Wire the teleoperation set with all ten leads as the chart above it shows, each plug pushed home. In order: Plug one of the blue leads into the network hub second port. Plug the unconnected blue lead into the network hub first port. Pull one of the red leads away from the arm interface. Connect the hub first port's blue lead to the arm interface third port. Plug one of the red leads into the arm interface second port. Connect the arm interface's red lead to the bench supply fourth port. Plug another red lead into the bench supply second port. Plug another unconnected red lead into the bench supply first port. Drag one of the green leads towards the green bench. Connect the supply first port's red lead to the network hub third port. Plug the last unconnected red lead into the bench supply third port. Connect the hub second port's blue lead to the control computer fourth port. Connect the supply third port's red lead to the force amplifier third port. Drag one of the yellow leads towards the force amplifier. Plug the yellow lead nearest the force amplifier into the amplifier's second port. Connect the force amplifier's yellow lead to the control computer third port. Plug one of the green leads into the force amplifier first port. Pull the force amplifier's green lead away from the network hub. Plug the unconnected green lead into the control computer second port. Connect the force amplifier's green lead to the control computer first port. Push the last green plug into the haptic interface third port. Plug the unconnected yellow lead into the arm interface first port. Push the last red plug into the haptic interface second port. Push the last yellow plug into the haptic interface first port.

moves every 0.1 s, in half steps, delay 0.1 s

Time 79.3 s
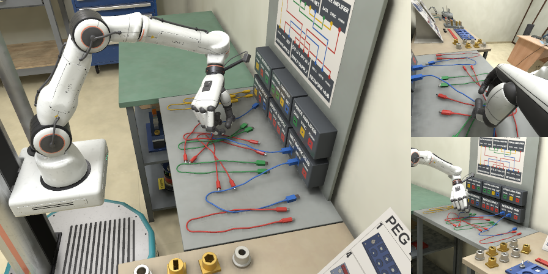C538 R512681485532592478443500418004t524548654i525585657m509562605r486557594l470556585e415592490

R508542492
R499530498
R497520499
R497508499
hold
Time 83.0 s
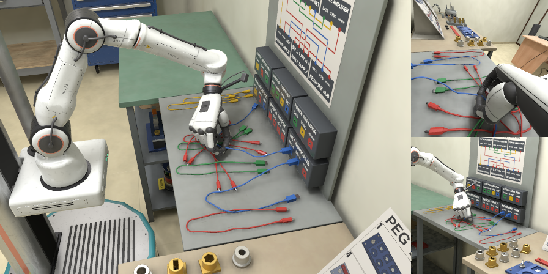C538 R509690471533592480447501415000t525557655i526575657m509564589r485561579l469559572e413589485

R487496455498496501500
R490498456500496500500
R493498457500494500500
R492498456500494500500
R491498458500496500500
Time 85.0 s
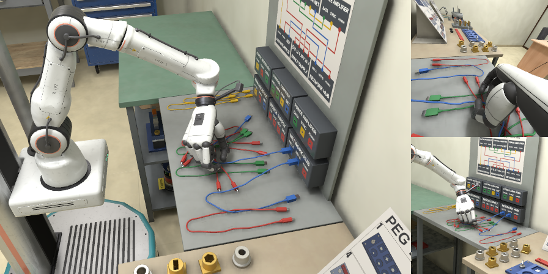C538 R506688454535592482454500411007t524546655i525587657m509561604r486559591l470556584e405585478

R486440508t500501500r500499502
R478440514
R484462509r500499501
hold
hold
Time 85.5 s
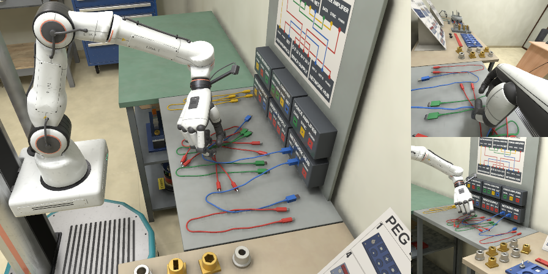C538 R503675456535592482454501411006t524547655i525587657m509561605r486558593l470556585e398582477

hold
R499498503500498500500
R507498521500486500500
R517496540500472500500
R521496548500466500500
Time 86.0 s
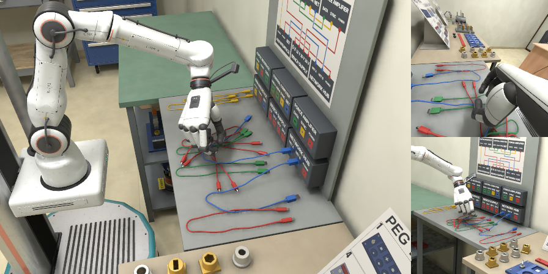C538 R504676460536592485460500408006t524547655i525587657m509561605r486557594l470556585e397582478

R521496548500466500500
R521496548502466499500
R521496550502466499500
R521494548502466499500
R523494549502466499500
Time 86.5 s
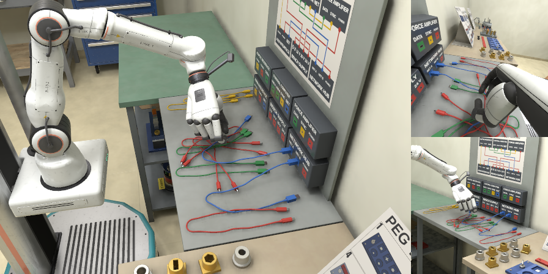C538 R510675473538592495488500401006t524547655i525587657m509561605r486557594l470556585e393581479

R522494547502466499500
R522496547501464497500
R521496548501464497500
R521496548502466499500
R522494547502466499500
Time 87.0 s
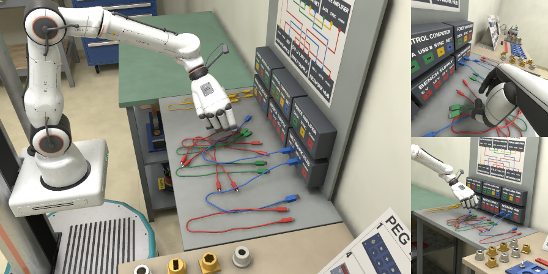C538 R517674489537592509525500403006t524547655i525587657m509561605r486557594l470556585e391580479

R522494547502466499500
R523494549502466499500
R522494547501466497500
R522494547501466497500
R522496547502466499500
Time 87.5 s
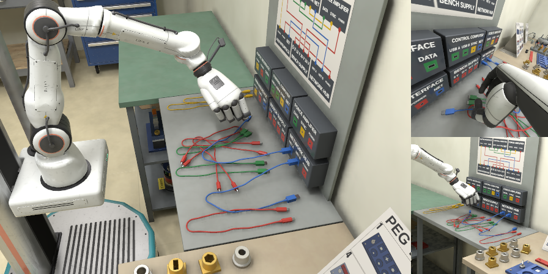C538 R523674503532592520554500416006t524547655i525587657m509561605r486557594l470556585e391580479

R521498543502464499500
R518504538504464498500
R514530527504476498500
R509556516
R503544507
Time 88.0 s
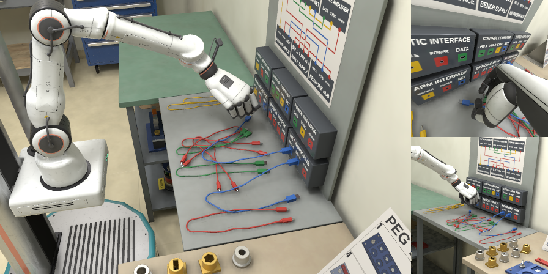C538 R528678514525592529575500434006t524547655i525587657m509561605r486557594l470556585e394581480

hold
hold
hold
hold
R514518518500494500500
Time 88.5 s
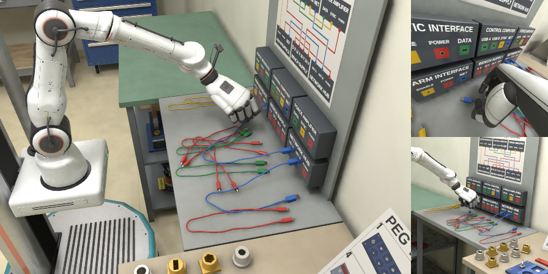C538 R528682514526592530575501433006t524547655i525587657m509561605r486557594l470556585e396582480

R528536534499488498500
R522546525
R507540510
R498530501502500499500
R497520499
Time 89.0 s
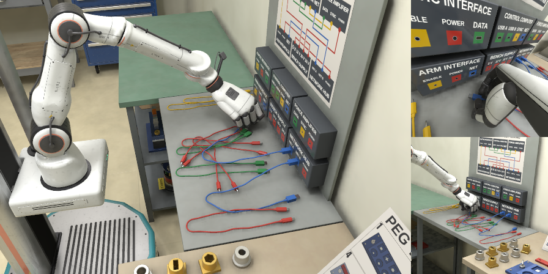C538 R532692520524592531578500438006t524547655i525587657m509561605r486557594l470556585e403585484

R499508498
hold
hold
R499502498t500504500i501495500
R499504498
hold
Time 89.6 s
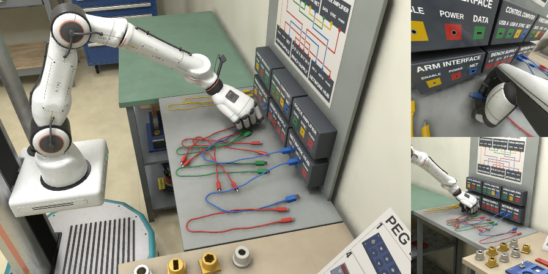C538 R532694520525592531578500438003t525549654i526585656m509561605r486557594l470556585e404585484

Rt500498500i499500500
Rt500503499i500496498m500500498r500500498l500500498
Rt500508496i501491495m500500495r500500496l501500496
Rt501512495i502488494r500500496
Rm500500495r500500496l501501496
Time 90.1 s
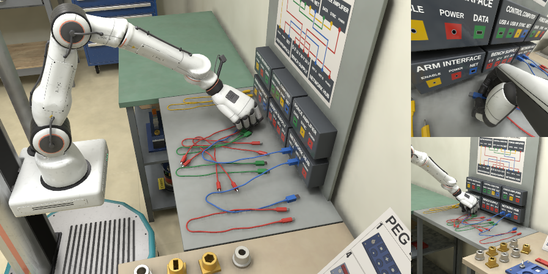C538 R532694520525592531578500438000t525550653i526582655m509561602r486557591l470556582e405585484

Rt501511496i502489495m500500496r500500496l501501496
Rm500500496r500501496
Rm500500496r500501496l500501497
Rm500500496r500501496l500501497
Rm500500496r500501496l500501497
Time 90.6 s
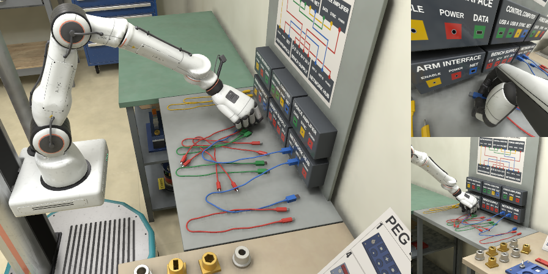C538 R532694520525592531578500438000t525551653i526581656m509562595r486558585l470558577e405585484

Rt500512495m500501496r500501496l500501497
hold
Rm500502498r499502498l500501498
hold
R497494497t502518492i504483491
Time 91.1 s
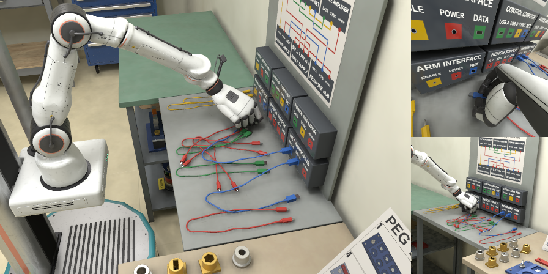C538 R532694520525592531578500438000t525551653i526581656m509563590r486560580l469559573e405585484

R497480497t502522489i504479488r500501500
R497468497t502521490m500500499
R493468499500502500500t502517492i499483491m500501498r500502498l500501499
R490476498500510500500t502512495i500487493m500501497l500501498
R490482498500522500500t501510496i499489495
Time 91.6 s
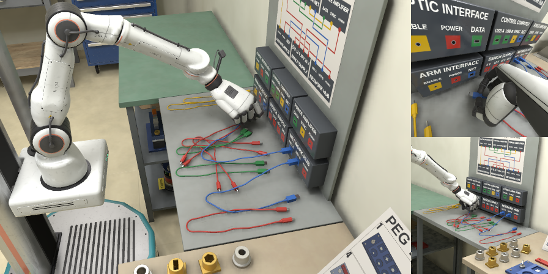C538 R531688519525592531577500436000t525552654i529582656m509564588r486561579l468560572e402584483

R488486497500530500500t501511495i499488494m500499500l501500500
R483486496500534500500t502514494i502486493r499500501l501499501
R481484497500534500500t502516492i503483491m500500502
R483482496498534501500t503519491i504481489
R483482496498532501500t503521489i504479487m500500501
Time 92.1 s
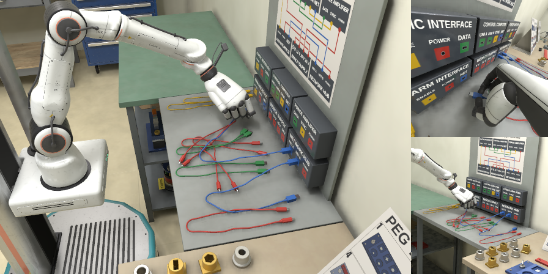C538 R528684518533592522555500417000t525551654i526581657m509564588r485562579l469560572e401584486

R481484497501532502500t504523488i505477486
R483484496501534502500
R485484496499534503500t503523488
R488486497498532501500
R490490498500532500500
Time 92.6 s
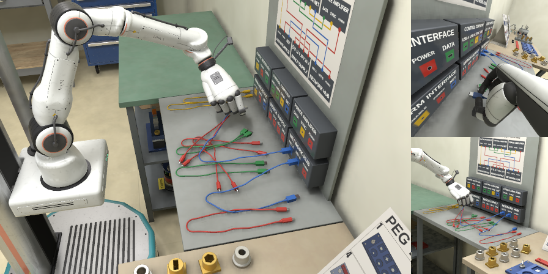C538 R524680517538592511526501404000t525551654i526581657m509564589r485562579l469560572e403586490

R504498500501528502500
R530506504499518503500
R535508505498508501500
R518506501500502500500
hold
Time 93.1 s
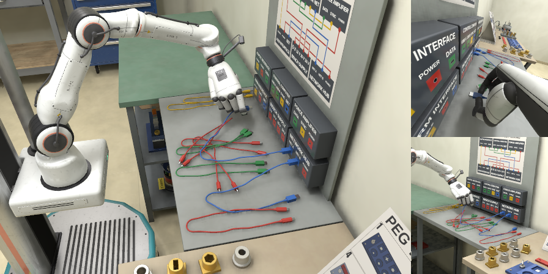C538 R529680518539592504509500400000t524552654i526581657m509564589r485562579l469560572e412592496

Rt504521489i505479487
Rt503517492i504482490m500501498r500500499
R509498501t503513494i503486492m500501497r500501498l500501499
R528498503500502500500t501510496i501489494m500501498
R537500506500504500500t501510496m500500501r500500499
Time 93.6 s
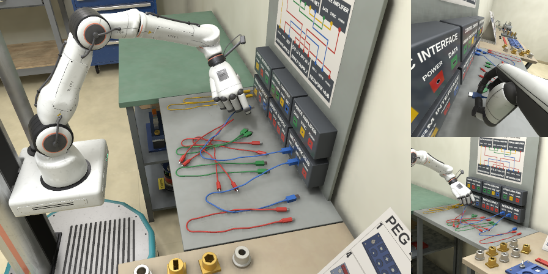C538 R530680518539592504509500400000t525551654i528581657m509565587r485562578l468560571e413592496

R535500507t501511495i501488494r500500501l501499501
R526498504t502514493i503486492m500499502
R516496502t502517492i503484491r500500501
R508498499t503519491i504481489
R502498499501500497500t502515493i503485492m500500499r500500499
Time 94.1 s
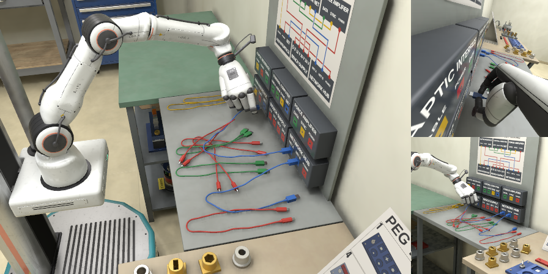C538 R538681520538592503507500400000t525551654i526581657m509564589r486562579l468560572e420598499

R499498498t501510495i502489494
hold
hold
R504498498m500500501
R507498501
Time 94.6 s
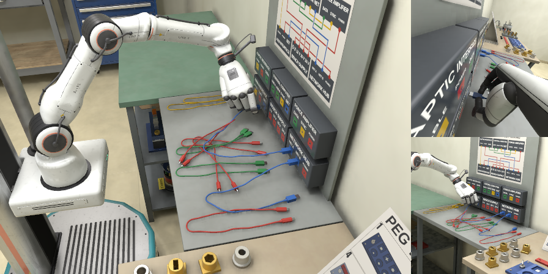C538 R538681520539592503507501400001t525551654i526581657m509564588r486562579l468559571e420598499

R507498501
R506498499
hold
R502498499t502512495i502488494r500500501
Rt503514494i503486492l501500501
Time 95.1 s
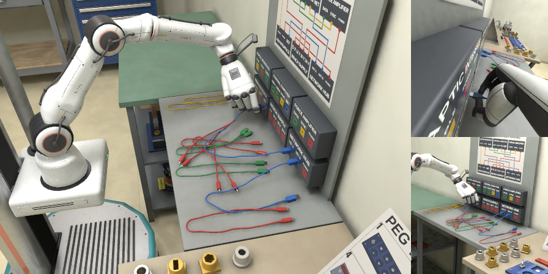C538 R540681520539592503507500400001t524551654i526581656m509564589r486562579l468559571e421599500

Rt503517493i503484491
Rt504520490i504481488
R501498497500502500500t504522489i505478487
R502498499500504500500t504523488i505477486
R504498500501506502500
R507498501501506502500
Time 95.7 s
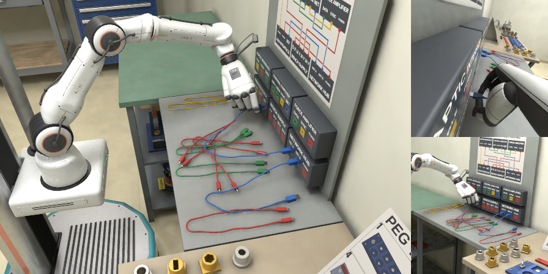C538 R540681520539592503506501400000t524551654i526581657m509564589r486562580l469559572e422600500

R509498501
R509498501
R508496499
R508496499
R506498499500500500500
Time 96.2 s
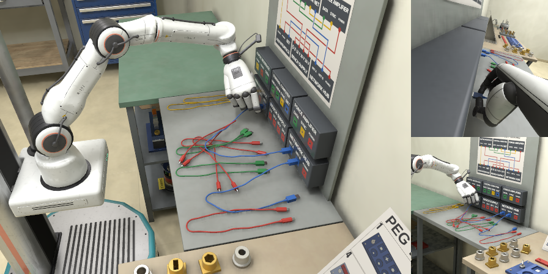C538 R542681521538592502503501400000t523552653i526581657m509564589r486562580l469559572e424602502

R506498499
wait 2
R504498498498500501500t503512495i502488494
Rt500501500i500499500
R502498499t500499500i500501500
Rt500498500i500501500
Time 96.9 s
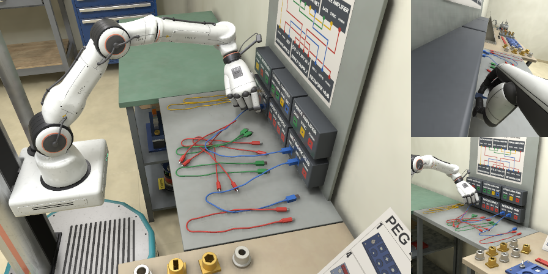C538 R542681521538592501503500400000t523552654i526582657m509564589r486562580l469559572e424603502

R499498498502498499500t501498500i500501500
R494498496502496499500t501498500i500501500
R484498494500488500500i500501499
R479498492500480500500
R479496492501480497500
